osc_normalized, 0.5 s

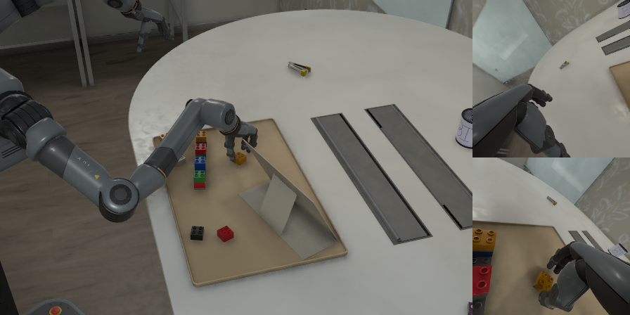R 575 -466 1101, -1 0 -100, 100 4 -1, 44, tips 17 16 123, 26 77 125, 6 77 124, -13 40 67. L 601 -83 1312, 0 0 -100, -100 0 0, 96, tips 17 13 122, 29 -106 123, 6 -107 125, -18 -107 121. Camera -498 -1458 2225, 57 54 -62, 68 -73 0

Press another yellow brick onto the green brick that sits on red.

[0.003, -0.001, -0.092, 0.000, 0.000, 0.000, 0.38, 0.002, 0.028, 0.000, -0.003, -0.045, 0.004, 0.000, -0.046, 0.004, 0.000, 0.000, 0.000, 0.000, 0.000, 0.000, 0.000, 0.000, 0.000, -1.00, 0.000, 0.000, 0.000, 0.000, 0.000, 0.000, 0.000, 0.000, 0.000, 0.000, 0.000, 0.000]
